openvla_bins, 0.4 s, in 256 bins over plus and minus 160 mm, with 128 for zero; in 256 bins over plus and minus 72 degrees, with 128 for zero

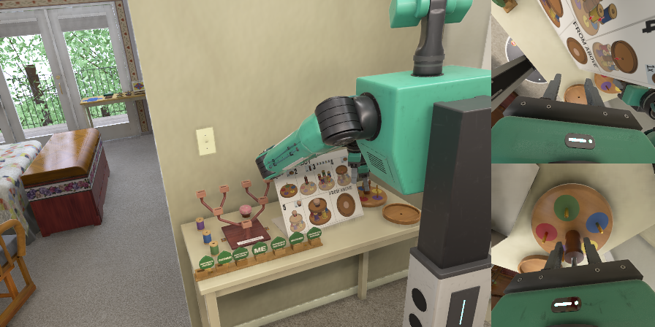R 576 108 1670, 27 91 31, 29 -39 87, 42. L 454 59 1465, 10 92 38, 34 -39 85, 48. Base. Camera 849, -9 -92 -38

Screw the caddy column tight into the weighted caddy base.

127 109 120 128 128 128 97 128 128 128 128 128 128 110 128 128 128
